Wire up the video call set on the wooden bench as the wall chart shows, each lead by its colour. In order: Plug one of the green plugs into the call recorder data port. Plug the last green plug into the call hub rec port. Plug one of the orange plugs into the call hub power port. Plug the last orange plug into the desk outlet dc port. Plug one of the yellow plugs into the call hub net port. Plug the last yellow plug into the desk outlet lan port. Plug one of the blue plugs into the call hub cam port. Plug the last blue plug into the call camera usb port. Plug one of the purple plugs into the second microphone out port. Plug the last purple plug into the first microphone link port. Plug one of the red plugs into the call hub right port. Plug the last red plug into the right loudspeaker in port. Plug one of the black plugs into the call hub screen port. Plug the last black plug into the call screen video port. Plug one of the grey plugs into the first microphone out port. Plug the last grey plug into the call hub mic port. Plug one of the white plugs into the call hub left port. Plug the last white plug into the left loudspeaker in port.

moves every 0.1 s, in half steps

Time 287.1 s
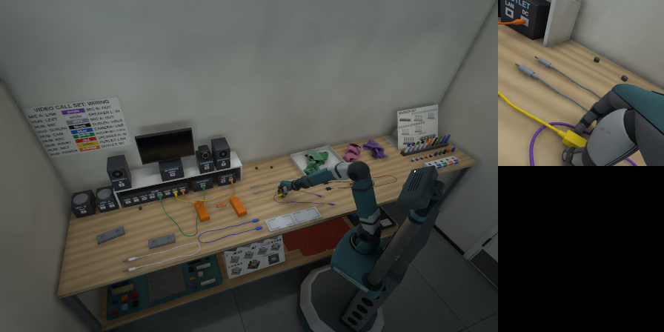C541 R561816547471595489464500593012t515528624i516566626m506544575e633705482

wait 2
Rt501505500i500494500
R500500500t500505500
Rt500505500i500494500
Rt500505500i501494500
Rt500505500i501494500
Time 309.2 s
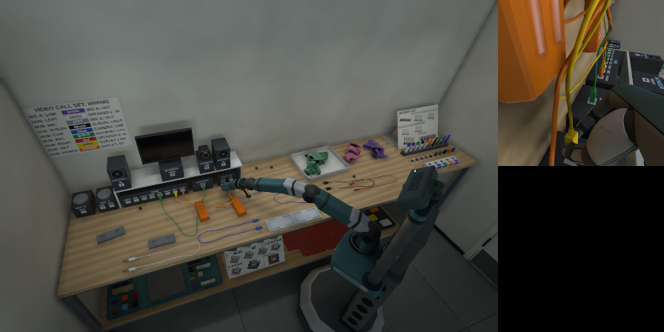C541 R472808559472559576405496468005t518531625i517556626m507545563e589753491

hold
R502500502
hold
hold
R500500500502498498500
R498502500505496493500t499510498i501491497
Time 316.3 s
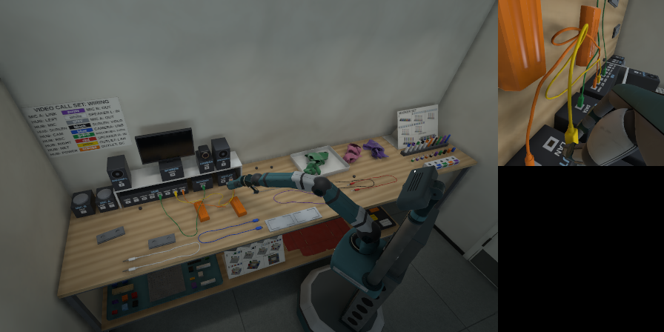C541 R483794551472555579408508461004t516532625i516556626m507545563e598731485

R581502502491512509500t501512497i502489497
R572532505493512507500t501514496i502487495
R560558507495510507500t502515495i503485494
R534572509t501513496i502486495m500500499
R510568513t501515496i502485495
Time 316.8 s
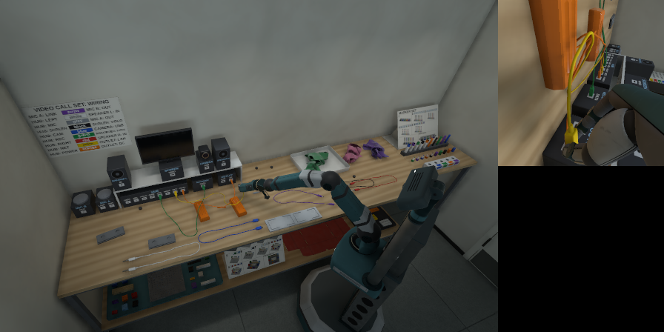C541 R500804552475557578405500469004t516532625i516556626m507545563e605724485

R500554514500502498500t501513496i502487495
R498534512t501509498i502491497
R498524512500502500500m500500501
R496522513i501491497
R494522515
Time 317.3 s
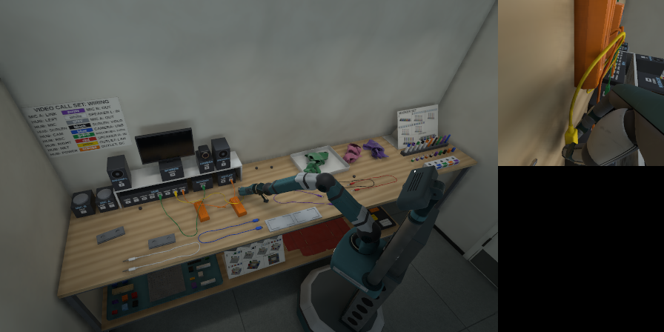C541 R499814555476557578404500471005t516531625i516556626m507545563e601730488

R496520513
R497514507
R498504502
R500502500500500500500
hold
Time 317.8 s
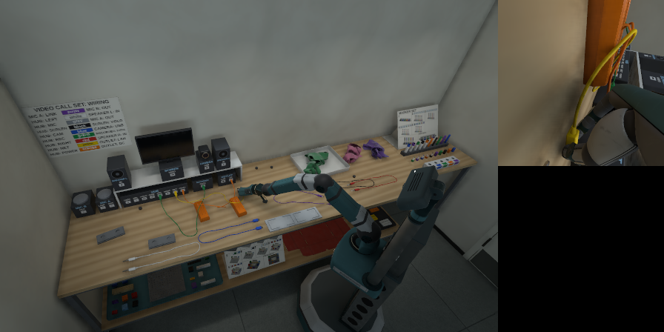C541 R498817557476557579404500471005t516531625i516556626m507545563e600732490

Rt501508498i501493498
Rt500503499i500498499
Rt500499500i500501500
Rt500497500i499503500
Rt501495500i500505500
Rt500495499i499508499m500499505
Ri499506499m500500505
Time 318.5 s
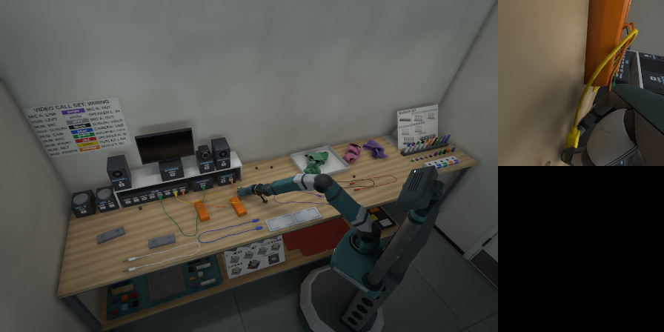C541 R498817557476557579404500471013t515526624i515563625m507544566e600732490

Rm500500505
Ri500501500m499501504
Rt500501500i500499500m499500502
Rt500502500m500500502
R503500491m500500502
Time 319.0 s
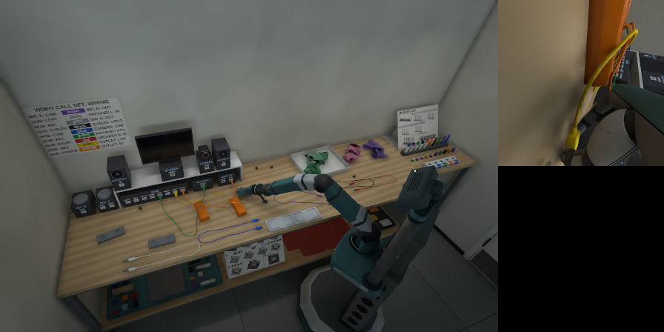C541 R498817557476557579404500471014t515526624i515565625m506545571e600732490

R506500485m500500502
Rm500500502
R501500496500500500500
hold
Rm500499501
Rt500502500i500498500
Rt501508498i501492498m500499499
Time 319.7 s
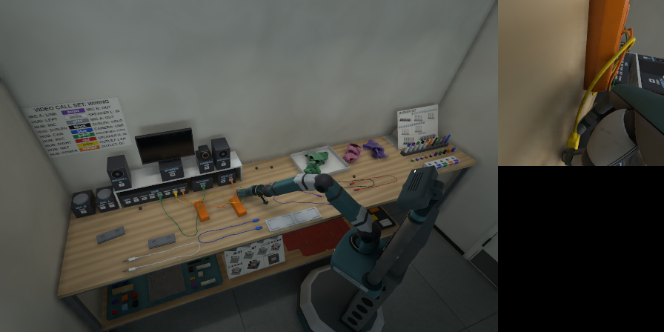C541 R499817555476557578404500470012t515527624i515564625m506544574e600731489

Rt501514497i502486496m500500497
R498500498t501509498i501491498m500500497
Rt500501500i500501500m500500497
Rt500499500m500500497
Ri500501500m500500497
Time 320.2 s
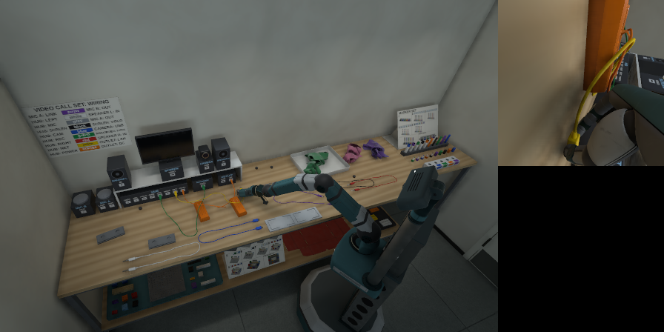C541 R499817555476557578404500470005t515532623i516560624m507544569e600731489

Rt500501500i500499500
Rt500503500i500497500
Rt501505499i501496499m500501498
hold
Ri501496499m500501498
Ri500496499m500500498
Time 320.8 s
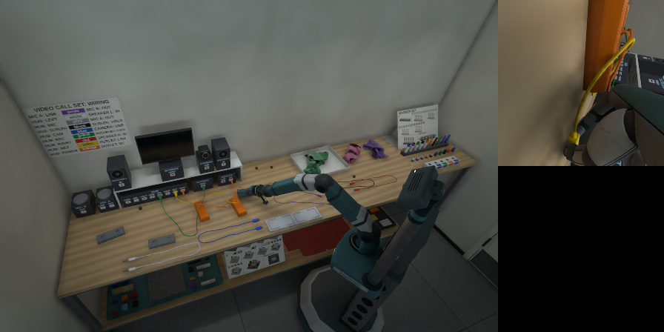C541 R499817555476557578404500470005t515532623i516559624m507545566e600731489

hold
hold
R500478500
R500458500
R500450500
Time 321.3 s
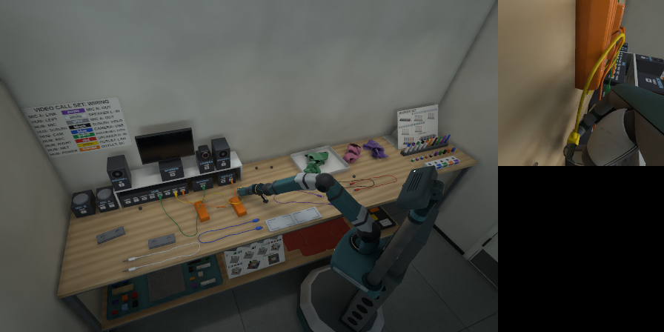C541 R499813555476557578404500470004t516532623i516559624m507545564e601729488

R500458500
R500476500t500505499i501495499m500500499
R500490500
Rt500506499i501494498
Rt501507499
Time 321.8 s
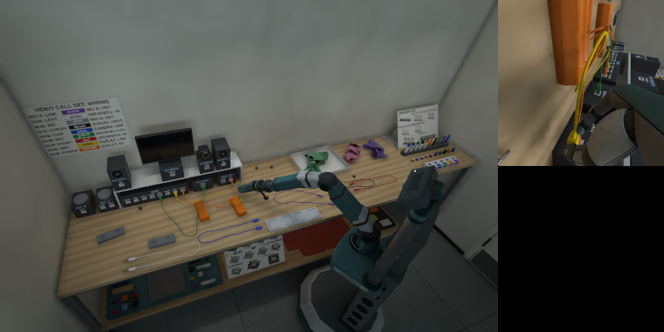C541 R499807555476557578405500470004t515532624i516558625m507545563e603727487

R500496500t501508498i501493498
R496474499500500500500i501493498m500501499
R485448496500498500500t501509498i501492498
R466438489502494500500i501491497
R445444484504492499500t501510497i502490497
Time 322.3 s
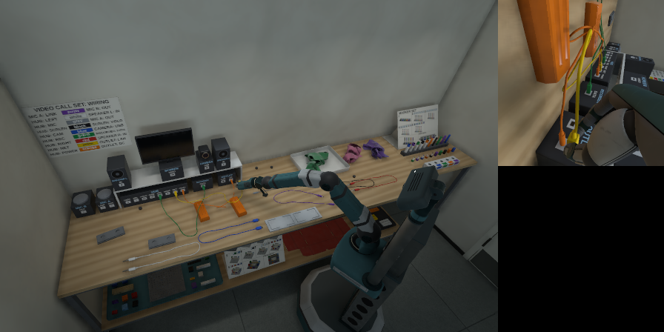C541 R495798554474557578405500469004t515533624i516558625m507545563e604725485

R436468481504492499500t501511496i502489496
R436494479502492500500t501512496i502488496
R440522479502492500500t502514496i502486495
R443540482504492499500t502515495i502485494
R452554501
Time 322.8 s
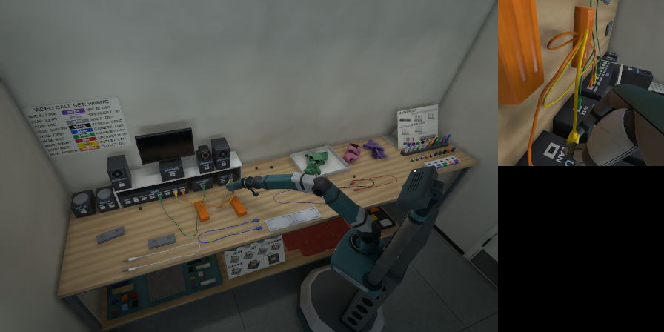C541 R479798549469555578408502462003t515533624i516558625m507545562e595735485

R463558520
R473546534500502500500
R482526539500504500500
R490510526
R497502509
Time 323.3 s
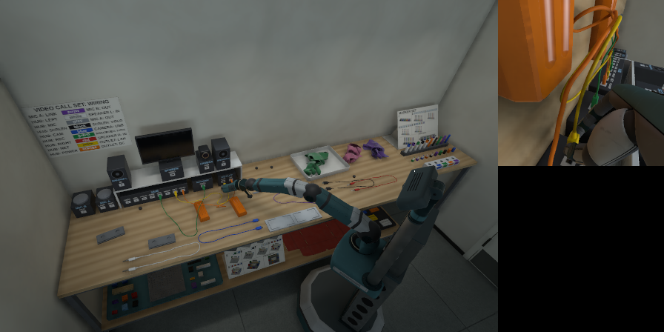C541 R472808557471555578407503463003t515533624i516558625m507545562e589750490

hold
hold
hold
R499498504496502503500
R498498510492506503500
R498498512
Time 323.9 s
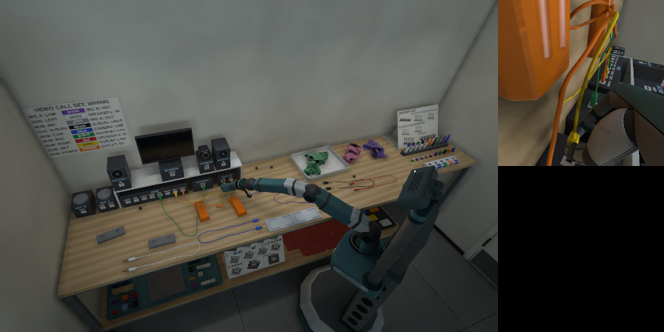C541 R472808557471556578407501464003t515533624i516558625m507545562e589751490

R499500508498502502500
R499500506
R497500507
R497500509
R499500508500500500500
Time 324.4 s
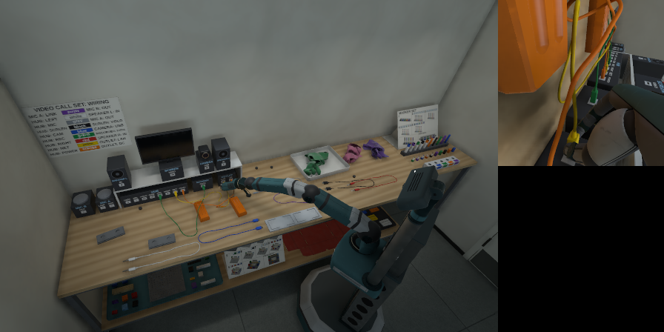C541 R471808559472557577406500466003t516533624i516558625m507545562e588753491

R499500508
R497502509
R498502510
R500502510500502500500
hold
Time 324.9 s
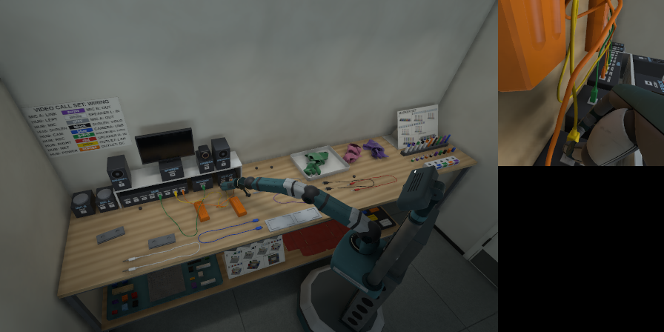C541 R471808559472557577406500466003t518535623i516559625m507545562e588755491

R501502508t498513496
hold
R501502508
hold
R501502508
R501502508500500500500
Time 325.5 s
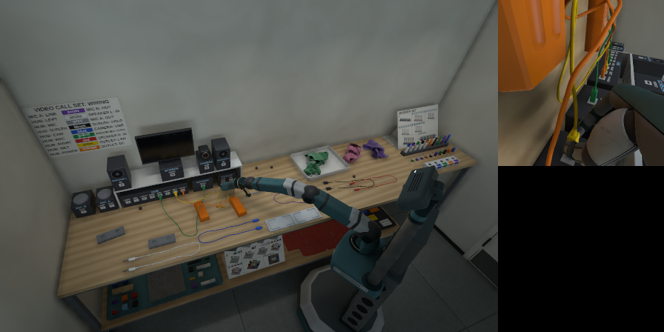C541 R471808559472557577406500466003t517534623i516559625m507545562e588754491

hold
hold
R501502506
R503502504
R505500505
R505498505t498514496i503483494
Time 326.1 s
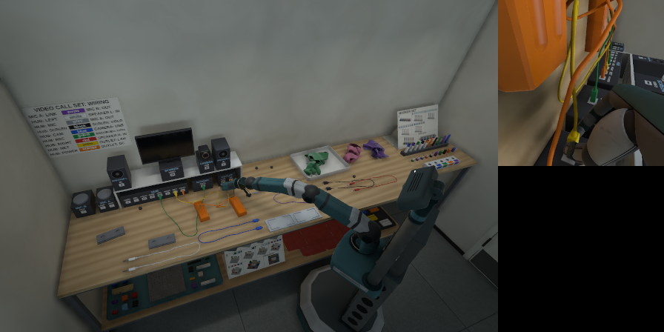C541 R472807559472557577406500466003t516534624i516558625m507545562e588753491

R499498504
R494500503
R495504505
R497506505
R501506506
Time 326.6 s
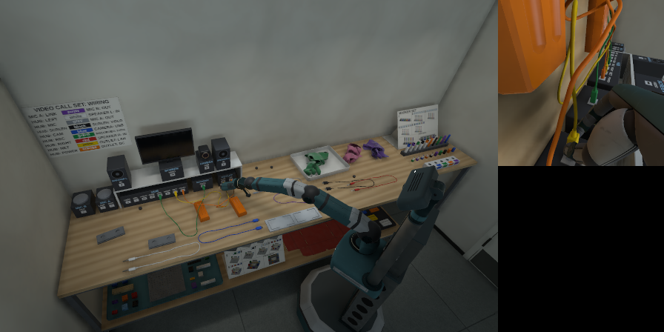C541 R471808559472557577406500466003t516534624i516558625m507545562e588754491

R503504506
R505500505
R503498508
hold
R497500509
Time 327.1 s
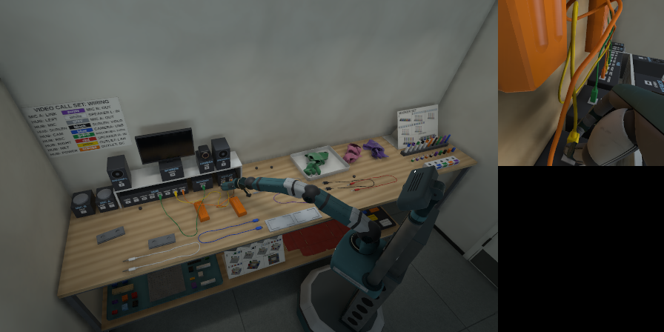C541 R472808559472557577406500466003t515534624i516558625m507545562e589753491

hold
R498502510
hold
hold
hold
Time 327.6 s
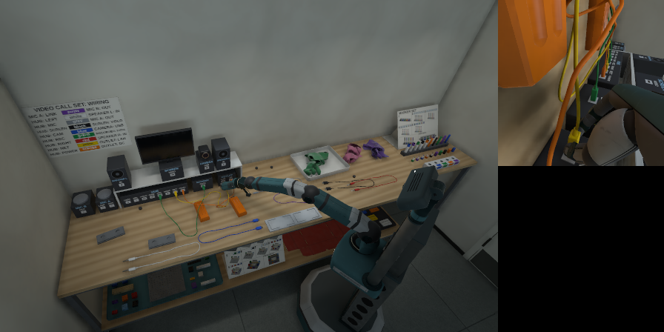C541 R471808560472557577406500466003t515534624i516558625m507545562e588755491

hold
hold
hold
R499500504
hold
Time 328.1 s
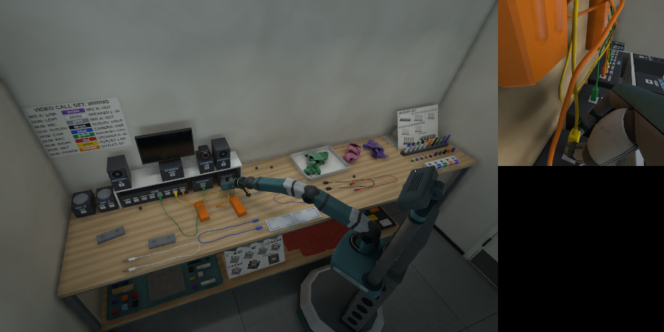C541 R471808560472557577406500466001t515535624i516556625m507545562e588755492

hold
R501500496
R502500490
R504498485500498500500i502487495
R504500487
